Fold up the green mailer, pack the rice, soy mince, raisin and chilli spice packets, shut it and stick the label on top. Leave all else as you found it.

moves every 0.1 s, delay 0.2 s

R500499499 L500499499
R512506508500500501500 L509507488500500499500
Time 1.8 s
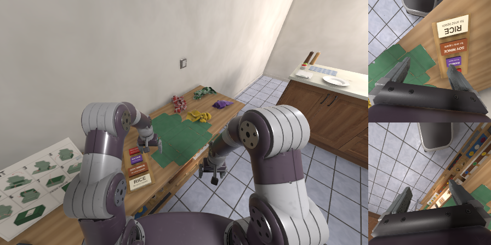C544 R535668326500600500400500501094e542550292 L456666359500600500400500500094e455560310

R531517522500500503472 L522519470500500497472
R544525530500499504500 L532527459500500496500
R548526532500499504500 L534528456500500495500
R537519524 L525520466
R517508510501500500500 L510508483
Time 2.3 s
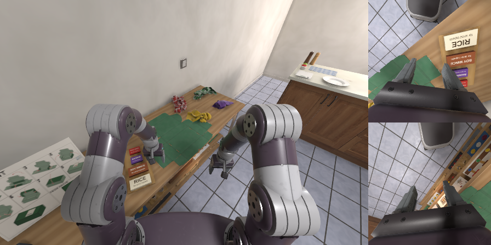C544 R546674334495600499400495500066e549555302 L464674349503600500400503500066e459560309

hold
hold
hold
hold
hold
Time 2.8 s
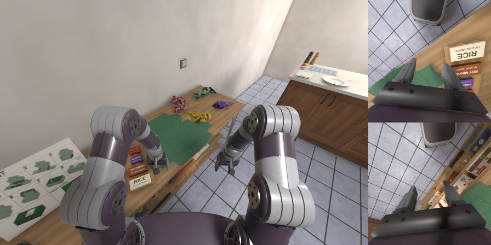C544 R555679341493600500400493500066e555560309 L470679341506600500400506500066e462561308

L501499499
hold
hold
R500499499
hold
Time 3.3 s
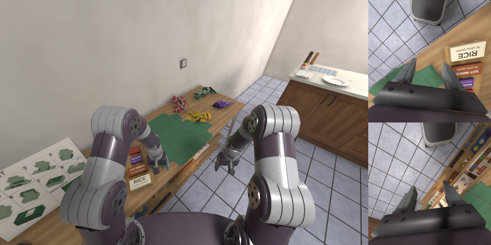C544 R555679340493600500400493500066e555560308 L470679340506600500400506500066e461561307

hold
B502495505
B505488512
B508480521
B511473528
B515466536
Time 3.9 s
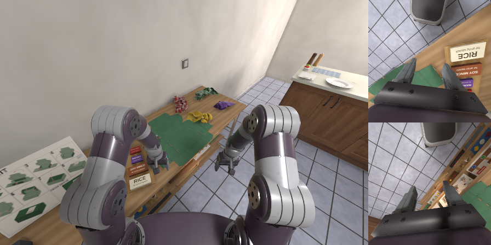C544 R556679341494600500400494500066e556560308 L471679341507600500400507500066e462561308

B518459543
B521453549
B523449554
B525445559
B527441563
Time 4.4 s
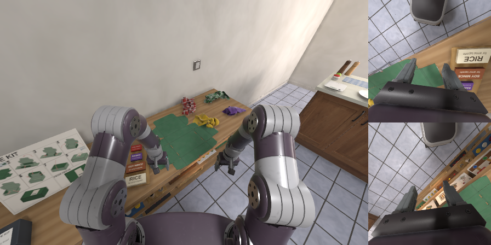C544 R555679341494600500400494500066e554561307 L470679341507600500400507500066e460561308

B529438565
B529437567
B529436568
B529437567
B529438565
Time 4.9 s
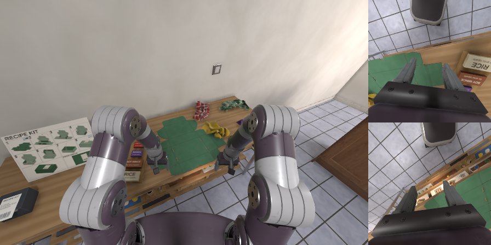C544 R555679341493600500400493500066e553561306 L470679341506600500400506500066e459561308

B528440563
B526444560
B524448556
B521452550
B518458544
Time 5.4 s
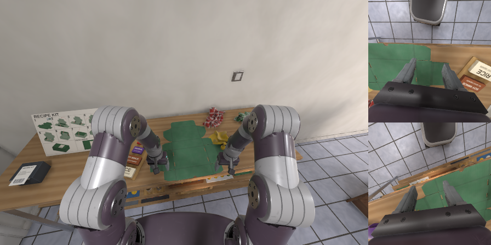C544 R555679341493600500400493500066e552561306 L470679341506600500400506500066e459561307

B516465538
B513471530
B509478522
B505487514
B502494506
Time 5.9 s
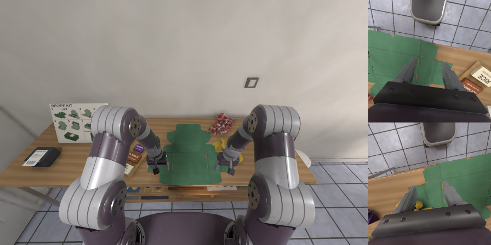C544 R555679340493600500400493500066e553560307 L470679340506600500400506500066e460561307

hold
hold
hold
hold
hold
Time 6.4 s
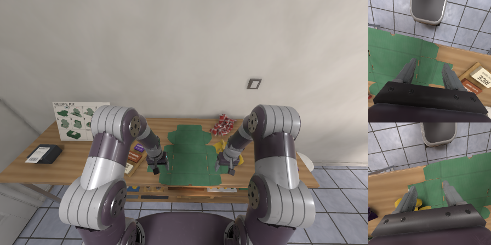C544 R555679341493600500400493500066e555560308 L470679341507600500400507500066e462561308

hold
hold
hold
R500504499e500505501 L500504499e500505501
R500512499e500513501 L500512499e500513501
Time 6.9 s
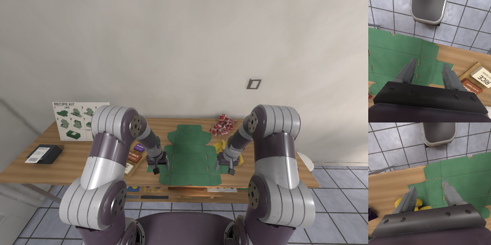C544 R555679340493600500400493500066e555560308 L470679340506600500400506500066e461561308

R500517499e500518500 L500517499e500518500
R500516499e500518499 L500517500e500518499
R500511499e500513499 L499511499e500513499
hold
hold
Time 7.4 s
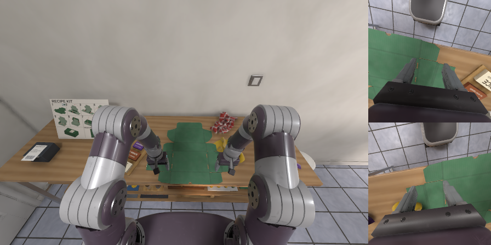C544 R555679340493600500400493500066e555560308 L470679340506600500400506500066e462560308

hold
hold
L500500500
R498507500 L500508500
R495527501500501500500 L499527501
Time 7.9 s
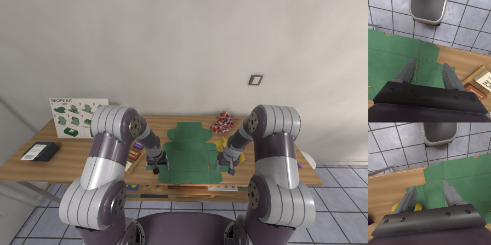C544 R555679340493600500400493500066e555560308 L470679340506600500400506500066e461561307

R493542502 L499543502
R494544502 L499546502500501500500
R495537501 L500538501
R497526498 L501526499
R499515497 L501516498
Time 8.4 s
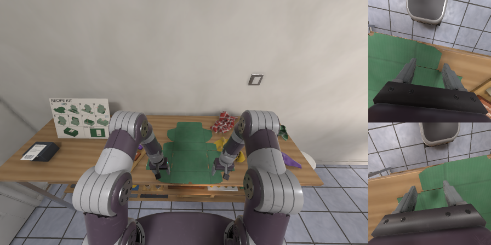C544 R553696341493600499400493501066e554572317 L470697341506600499400506501066e462573317

R500506499 L500507498
hold
hold
R495503499500502501500 L505503499499498499500
R491502500500504501500 L510503499499496498500
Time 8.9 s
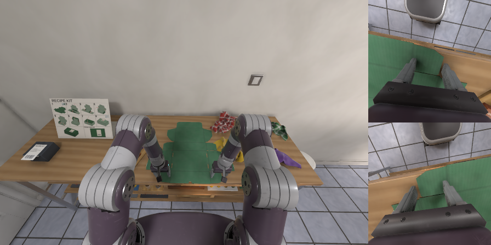C544 R552702342494600500400494501065e554578322 L470702342506600500400506501065e463579321

R491500499 L510501499
R494498500498501502500 L507499499499499498500
R497497501496501503500 L505497500497499498500
R497496500494501502500 L505497500493499498500
R496496500492500502500 L504496500492500498500
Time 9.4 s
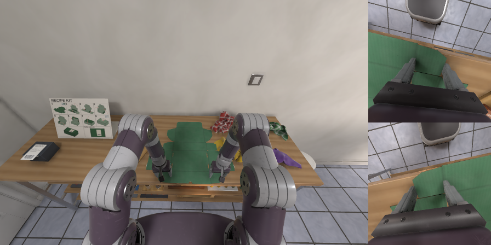C544 R551702342495600499400495504069e552578322 L472702342505600499400505498069e465578321

R496497499492500502500 L503496500492500498500
R496497499492500502500 L504497500492499498500
R496497499492500501500 L504496500492499498500
R496497499491500501500 L504496500492500498500
R496497499492499502500 L504497499493501497500
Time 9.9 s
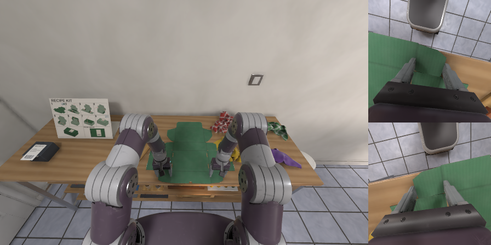C544 R551700342494599485400495504068e553579324 L472701342505599484400505497069e465580323

R497496497496495504500 L503496498496505496500
R497494496499491506500 L503494497499509494500
R497491496500493506500 L504491497500507494500
R495488497500497505500 L505488498500504495500
R493486498500499505500 L507486499500501495500
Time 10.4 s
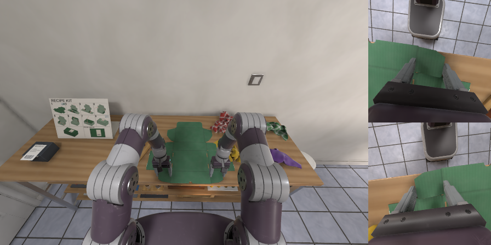C544 R550698341492597476401491495068e553580325 L472698341507597476401509507068e464581324

R491484499500500506500 L509484499500499494500
R488483499500502509500 L511482499500498490500
R485482500500504513500 L514482500500497487500
R480484501499507515500 L520484501499493485500
R474487502499510514492 L526487502499490486492
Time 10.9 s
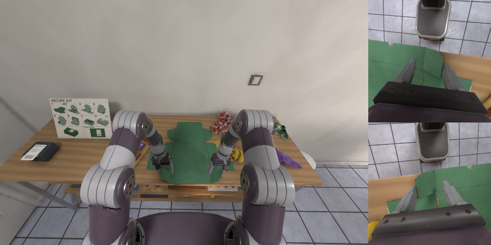C544 R546690341481595477402480496066e554574322 L476690341519595476402521506066e462575321

R471494501500509511500 L529494501500491489500
R470501500501506507481 L529501499501494493475
R472508499501504504500 L527508498501496496500
R476513499500502503497 L524513499500498497496
R481517499500501503500 L519517499500499497500
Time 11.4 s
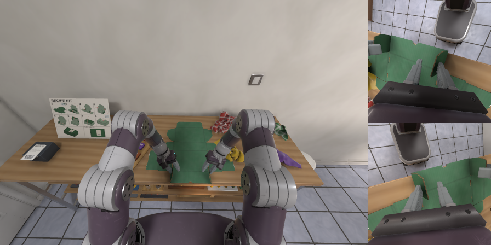C544 R534686342462590481408463508039e553573321 L489687342538590480408537494039e462574320

R486519499 L514519499
R491519499 L509519499
R494517499 L506517499500500499500
R497510499500500501500 L503510498
R499502499500500500500 L500502499500500501500
